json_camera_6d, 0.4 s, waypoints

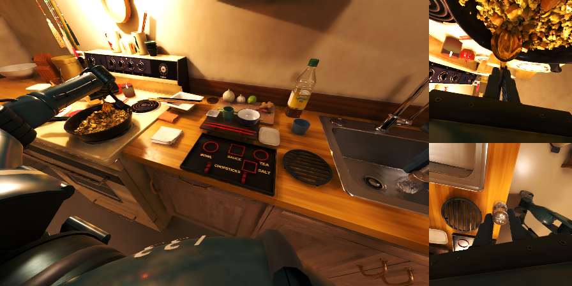R 410 64 280, 0 74 68, 8 68 -73, 28. L -520 -213 663, -62 7 78, -65 52 -56, 8. Base. Head 20 42. Camera 422, 0 -74 -67
{"right": {"position": [0.410, 0.064, 0.280], "rotation": [0.997, -0.056, 0.061, 0.082, 0.675, -0.733], "gripper": 0.028}, "left": {"position": [-0.520, -0.213, 0.663], "rotation": [0.441, 0.853, 0.278, -0.647, 0.517, -0.561], "gripper": 0.008}, "base": [0.000, 0.000, 0.000], "head": [0.350, 0.735]}

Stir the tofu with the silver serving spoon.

{"right": {"position": [0.410, 0.064, 0.280], "rotation": [0.997, -0.055, 0.061, 0.082, 0.676, -0.733], "gripper": 0.019}, "left": {"position": [-0.464, -0.196, 0.643], "rotation": [0.445, 0.852, 0.278, -0.648, 0.520, -0.556], "gripper": 0.000}, "base": [0.000, 0.000, 0.000], "head": [0.350, 0.734]}
